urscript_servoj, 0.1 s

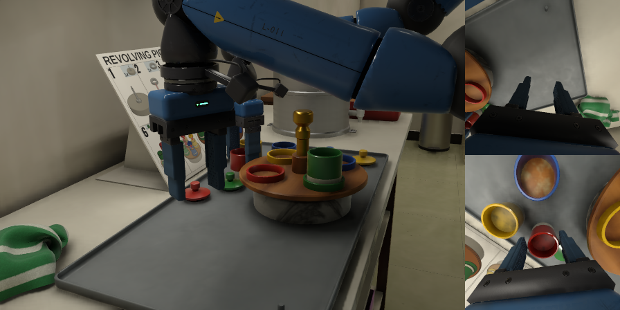R joints -13 35 51 0 -86 -43, 621 -96 48, 0 0 -100, -82 57 0, 65. L joints 3 18 92 0 -110 -34, 536 240 122, 0 0 -100, 52 86 0, 47. Torso joints 740. Base. Camera 272 687 324, 41 -86 -30, -91 -42 -3
servoj([-0.2185, 0.6194, 0.8815, -0.0008, -1.5039, -0.7438]) # right
rq_move(78) # right
servoj([0.0559, 0.3122, 1.6126, 0.0040, -1.9265, -0.5997]) # left
rq_move(128) # left
set_torso([0.740])
set_base([0.000, 0.000, 0.0000])

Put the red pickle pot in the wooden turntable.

servoj([-0.2185, 0.6177, 0.8842, -0.0008, -1.5052, -0.7439]) # right
rq_move(140) # right
